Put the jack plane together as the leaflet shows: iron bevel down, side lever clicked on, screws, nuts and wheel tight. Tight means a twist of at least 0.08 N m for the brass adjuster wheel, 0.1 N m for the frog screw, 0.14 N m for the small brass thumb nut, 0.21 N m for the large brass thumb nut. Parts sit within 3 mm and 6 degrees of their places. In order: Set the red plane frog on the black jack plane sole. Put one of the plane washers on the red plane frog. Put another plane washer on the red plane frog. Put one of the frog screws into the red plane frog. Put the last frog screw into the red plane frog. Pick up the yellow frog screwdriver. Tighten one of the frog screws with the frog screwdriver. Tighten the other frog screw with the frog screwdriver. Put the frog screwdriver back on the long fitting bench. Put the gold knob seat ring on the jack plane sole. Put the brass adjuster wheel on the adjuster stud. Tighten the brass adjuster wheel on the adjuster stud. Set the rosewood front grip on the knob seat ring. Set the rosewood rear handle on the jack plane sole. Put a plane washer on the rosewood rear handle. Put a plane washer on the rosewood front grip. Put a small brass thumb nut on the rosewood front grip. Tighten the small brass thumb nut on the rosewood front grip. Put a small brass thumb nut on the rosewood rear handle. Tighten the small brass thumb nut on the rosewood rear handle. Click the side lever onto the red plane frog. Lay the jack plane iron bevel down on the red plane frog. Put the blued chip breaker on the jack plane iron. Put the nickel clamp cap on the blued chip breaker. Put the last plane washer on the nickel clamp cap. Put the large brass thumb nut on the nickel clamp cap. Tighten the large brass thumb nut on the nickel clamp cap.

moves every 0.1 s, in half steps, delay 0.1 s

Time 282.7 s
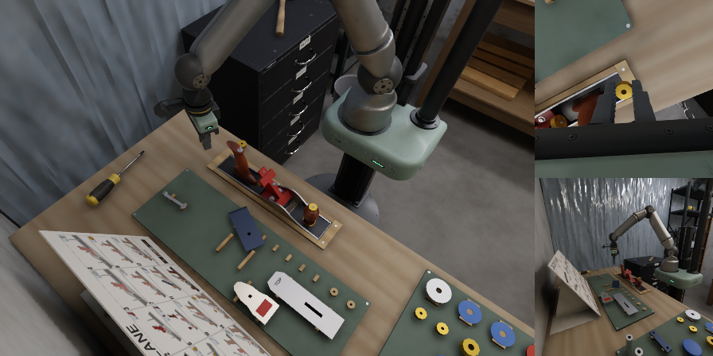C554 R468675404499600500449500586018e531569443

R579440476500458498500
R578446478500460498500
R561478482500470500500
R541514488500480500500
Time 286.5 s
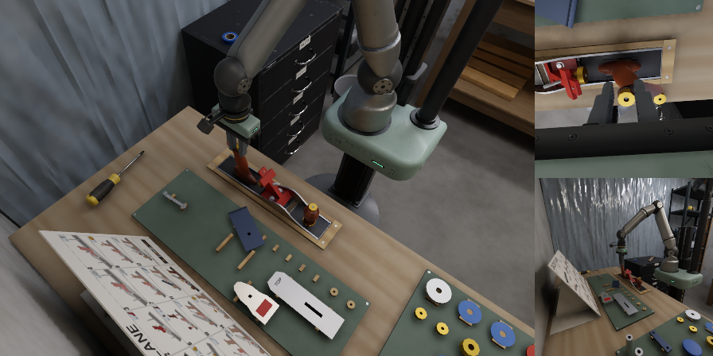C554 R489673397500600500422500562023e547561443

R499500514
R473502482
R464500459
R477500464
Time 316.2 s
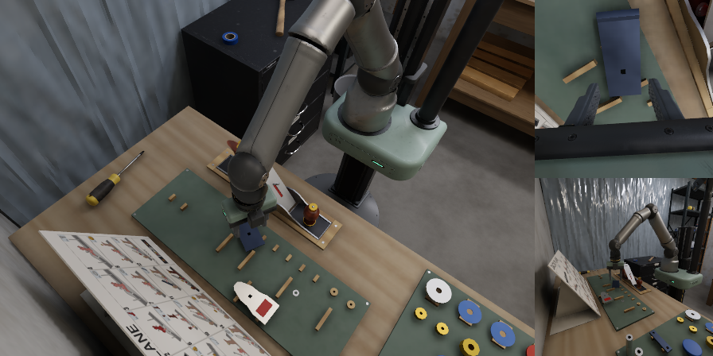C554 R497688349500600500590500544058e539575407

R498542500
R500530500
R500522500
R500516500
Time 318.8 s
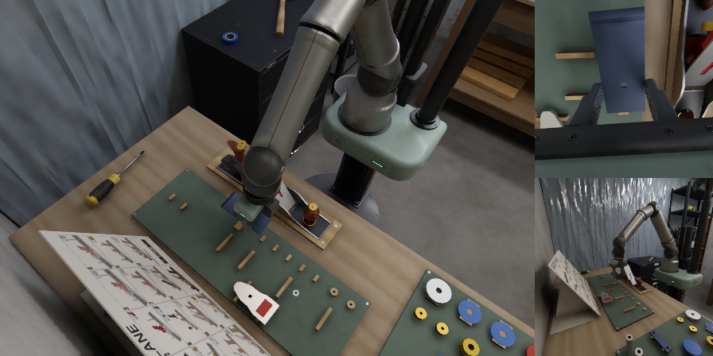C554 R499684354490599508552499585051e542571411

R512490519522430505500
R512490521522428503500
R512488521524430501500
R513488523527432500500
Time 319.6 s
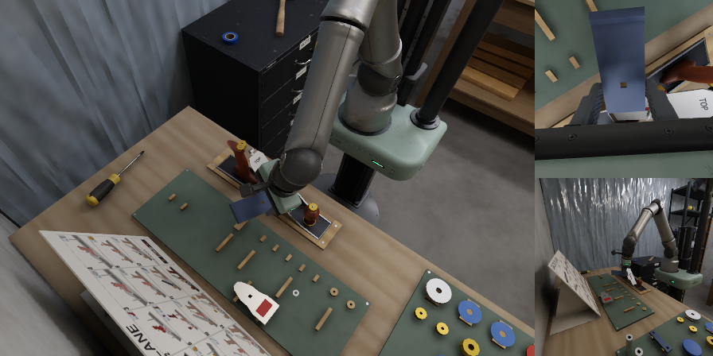C554 R505680363472593523450465579051e547567414

R514488521534434493500
R512490521536434493500
R512490519537436492500
R514488519537438490500
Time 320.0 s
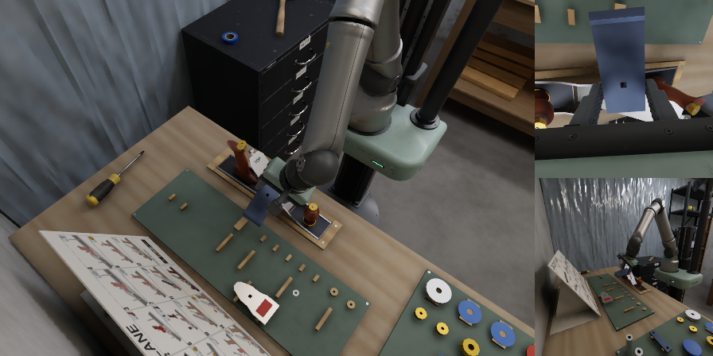C554 R508677368463588531417454532051e549566415

R512488519539440488500
R512488521542440486500
R514488519542440486500
R512488519544442485500e498500502
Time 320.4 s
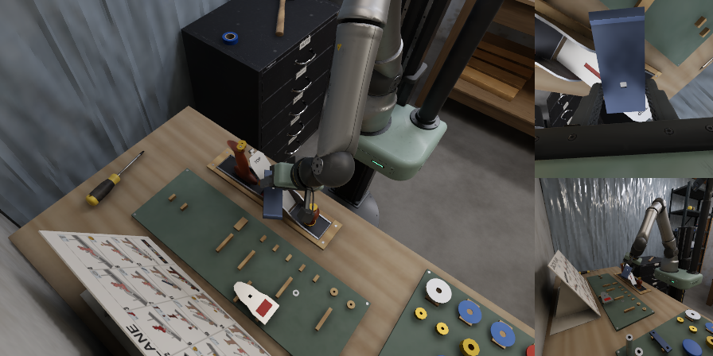C554 R510675372455581537411461477051e551566415

R511492517547444483500
R509496516547446483500
R509498514545450483500
R510520512531466488500
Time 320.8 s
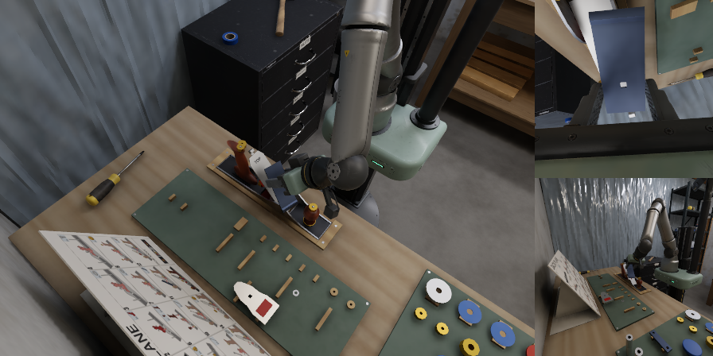C554 R513673376447573543428489432051e550566415

R510544512516482493500
R507540508
R502524502
R500510500
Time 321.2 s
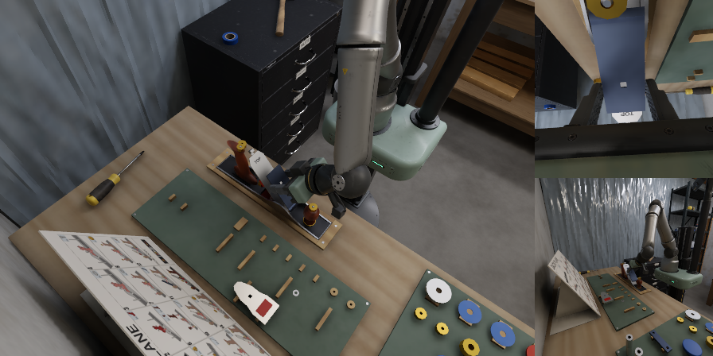C554 R514680378445571545437500422051e547569410

hold
hold
R498504502
R495506503
R493508505
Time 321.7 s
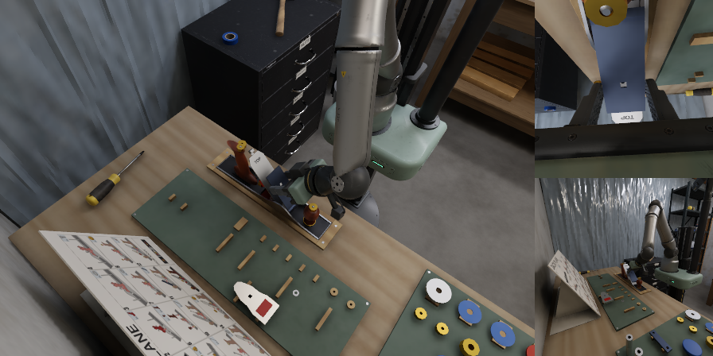C554 R514681378445571545437500423051e547570409

R495508505
hold
R498500500
hold
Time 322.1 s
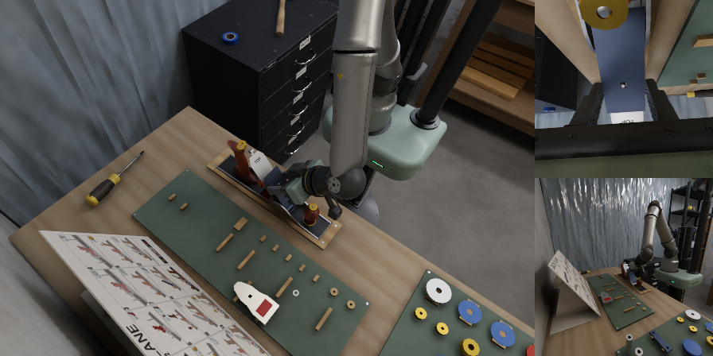C554 R513683379445571545437500423051e546571409

hold
R493508505
R488516510
R488516510
R490512508
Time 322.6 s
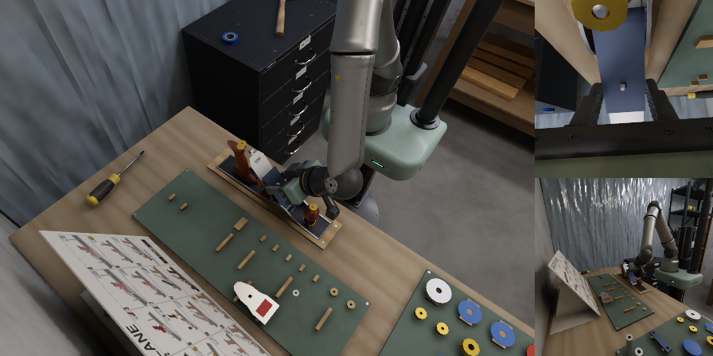C554 R512685380445571545437500423051e545571409

hold
hold
hold
R500500500500498498515
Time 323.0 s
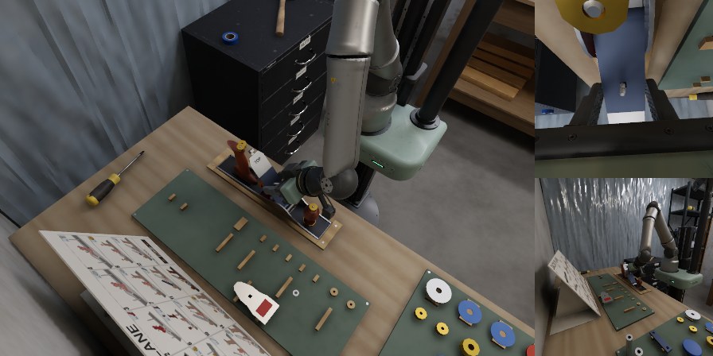C554 R510686381445571545437500423051e544572408

R500500500500498498508
R500500500500500500500
hold
hold
hold
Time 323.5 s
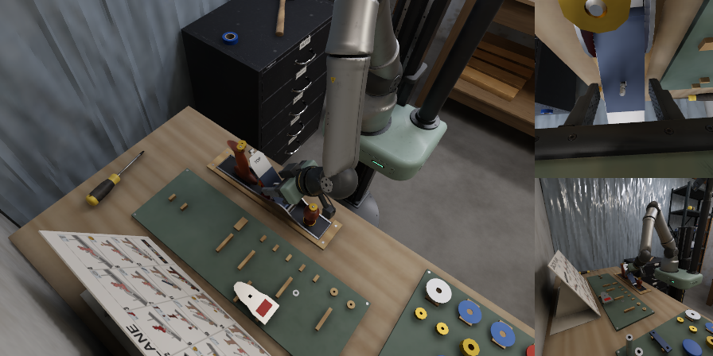C554 R510687381445571544437501422059e544572408

R515482489
R527464471498500500489
R516466444493500492500e505494507
R497478420487500483500e483506502
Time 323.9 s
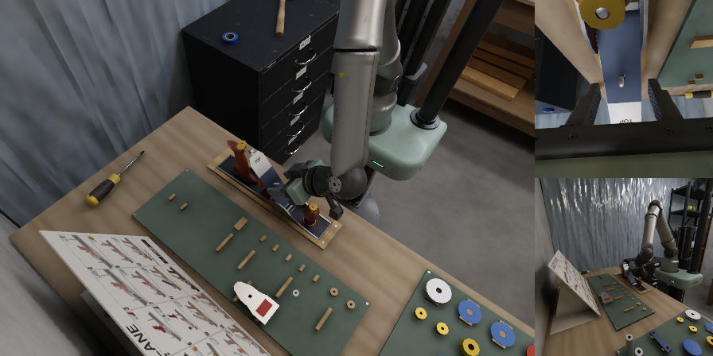C554 R514681376446572543437500422048e546570409

R483490408483500476500
R477496405479500475500
R472500404479500475500
R472500402479500475500
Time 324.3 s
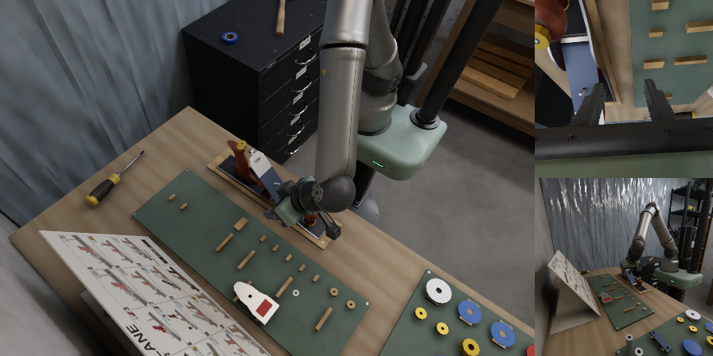C554 R510679356460586533437501422048e541573409

R472500402477500475500
R472500402477498473500
R474498402477498473500e447552480
R474498402479500475500e450558477
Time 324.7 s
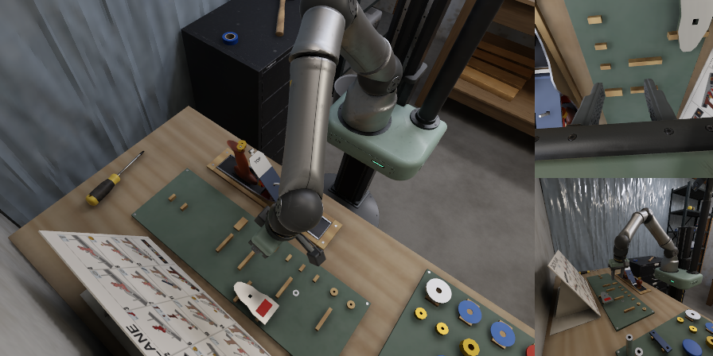C554 R504679334479596518438501422048e531581405

R474500404477500475500
R475506407477500475500
R481526435485500483500
R490546463491500492500
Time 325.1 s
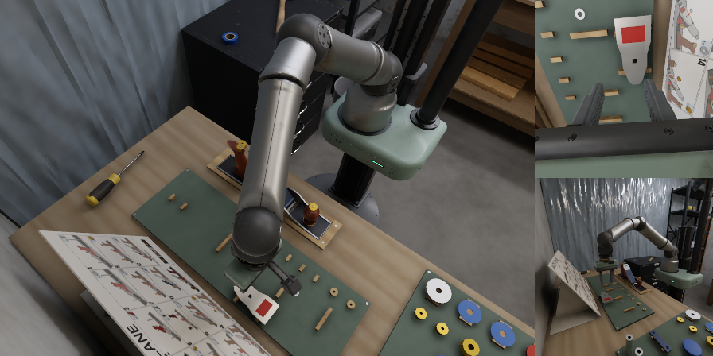C554 R498679314498600502437500422048e521595398

R496540483
R499526496
hold
hold
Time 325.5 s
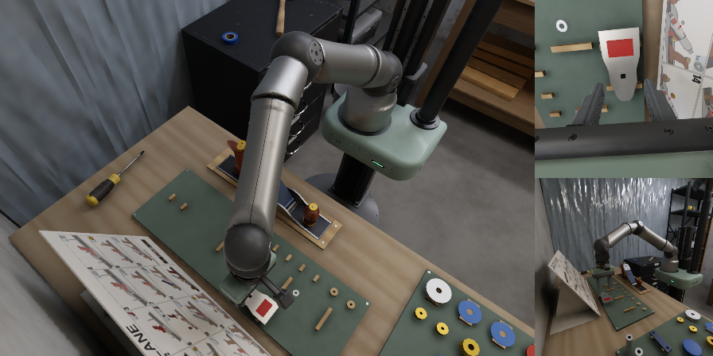C554 R498687311500600500437500422048e518602395

hold
R500522502
R500544502
R500544502
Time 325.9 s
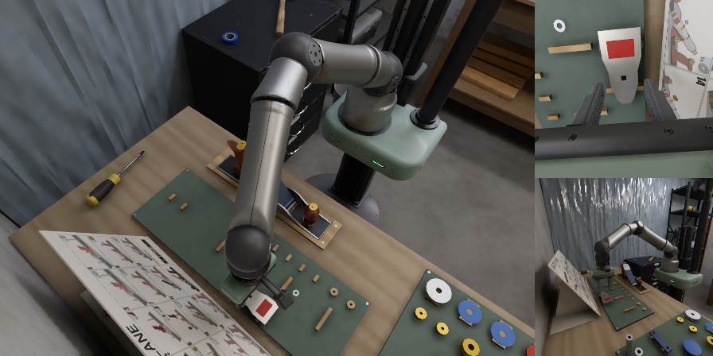C554 R498690311500600500437500422048e518602395

R500530502
R500522500
R500516500
R500508500
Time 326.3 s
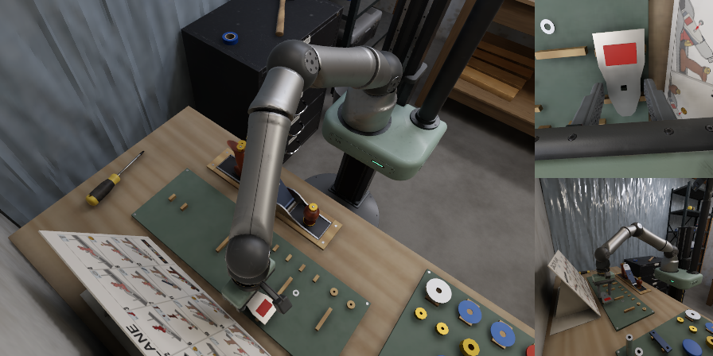C554 R498697311500600500438500422048e517605394

hold
R500502500500500498497
R500500500
R500500500500500500497
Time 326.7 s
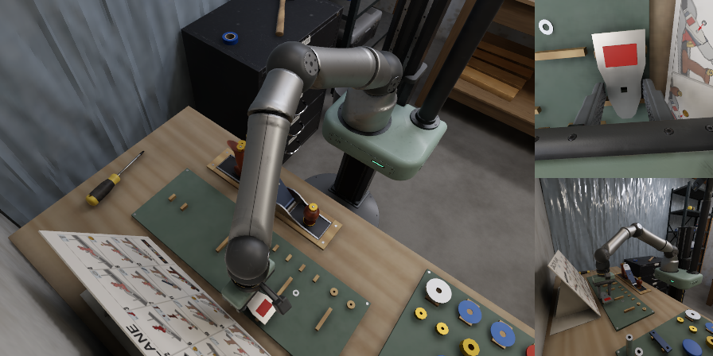C554 R497698311500600500437500422045e517606393

hold
R500500500500500500497
hold
R500500500500500500497
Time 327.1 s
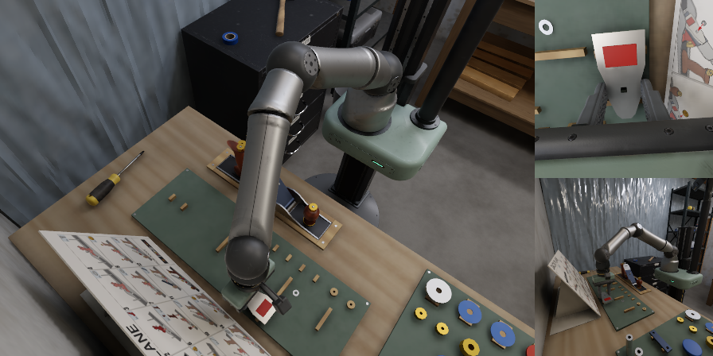C554 R498698311500600500438500422040e517606393

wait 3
R500476500500500500490
R501452504502500502500
R505438524505500507500e512460521
R513438546510500512500
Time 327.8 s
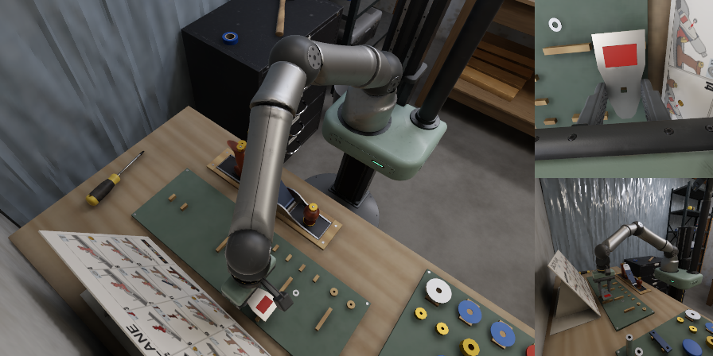C554 R498691312499600501438500422040e518603394

R519452572515500517500
R523472591520500523500
R525480602523500525500
R527480602523500527500
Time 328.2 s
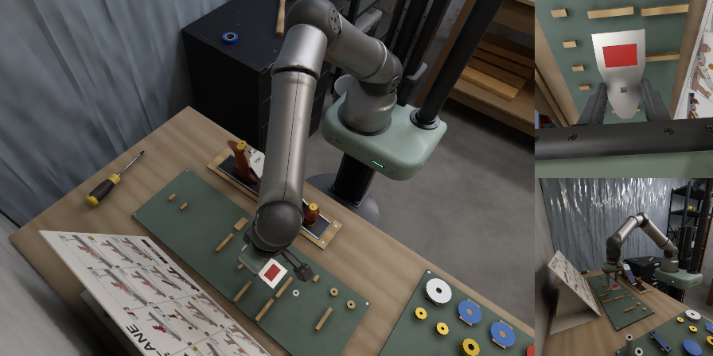C554 R502682329483598513438500422040e525589402

R527480602523502527500
R527480602523502525500
R527480602523500525500e547456527
R527480602523500527500
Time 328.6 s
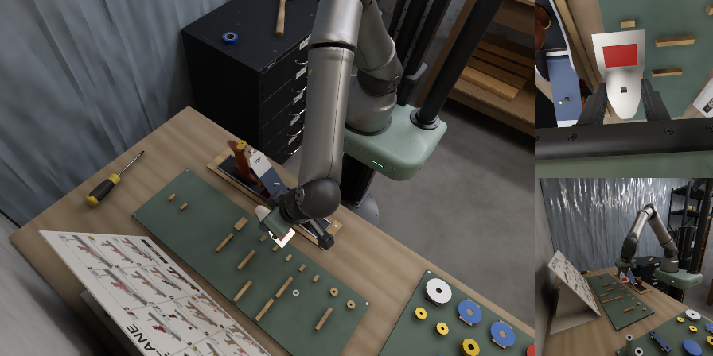C554 R508678352464589529437500422040e538575408

R528480600523500527500
R526484596521500527500
R519510574516502520500
R513536544510502510500
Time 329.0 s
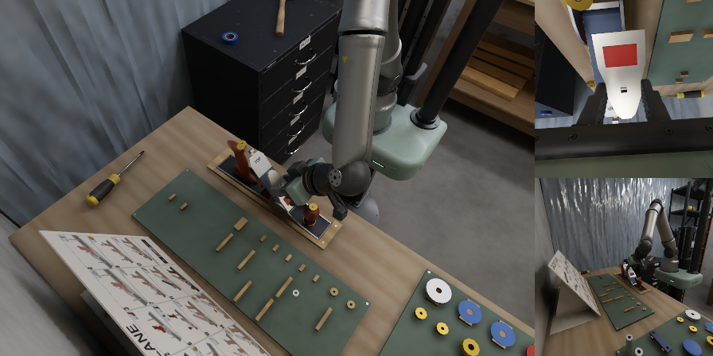C554 R514675373447574541438499422040e548567413

R506536518505500505500
R503524507
hold
hold
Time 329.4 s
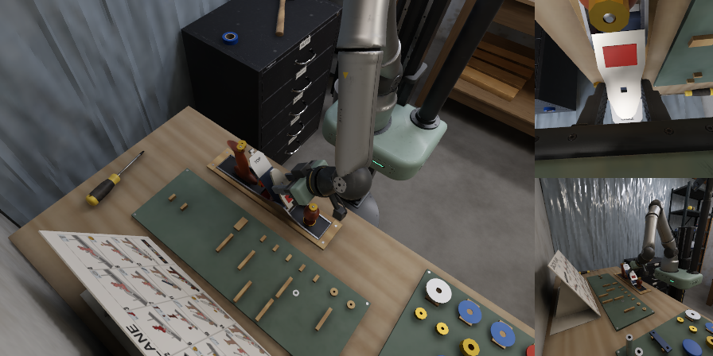C554 R515682377445571544437500422040e547570409

hold
hold
R498504502
R495506503
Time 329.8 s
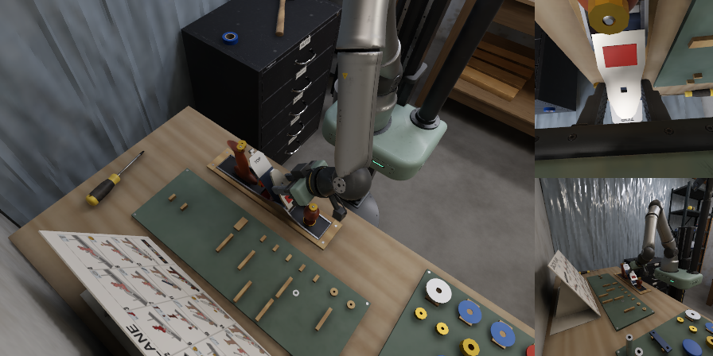C554 R515682377445571544437499422040e547570409

R495506505502500498500
R495506505
hold
hold
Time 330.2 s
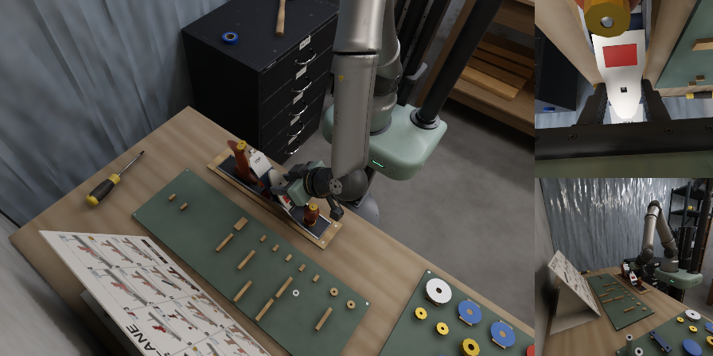C554 R514684378445571545437501422040e546571408

R500500500
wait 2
R495506505
R490512510
R490514510
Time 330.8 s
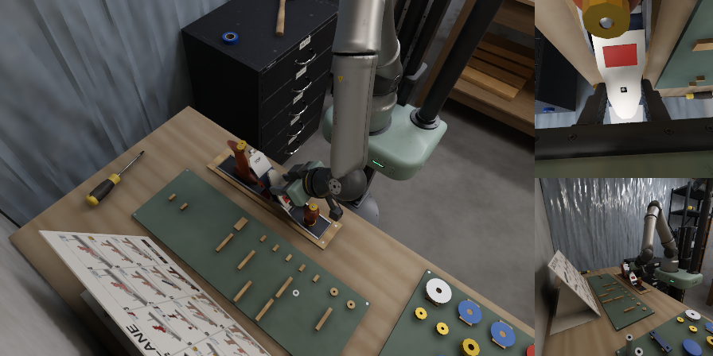C554 R513684379445571545437501422040e545571408

R492510507
R495504503
hold
hold
